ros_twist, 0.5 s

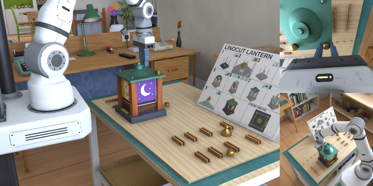R 480 194 1032, 0 0 -100, -11 99 0, 24. Base. Camera -30 -1060 1368, 34 88 -33, 93 -37 -3

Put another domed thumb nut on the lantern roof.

twist: {linear: {x: 0.000, y: -0.001, z: -0.013}, angular: {x: 0.00, y: 0.00, z: -1.50}}
gripper: {position: 0.014}
cmd_vel: {linear: {x: 0.000, y: 0.000}, angular: {z: 0.000}}
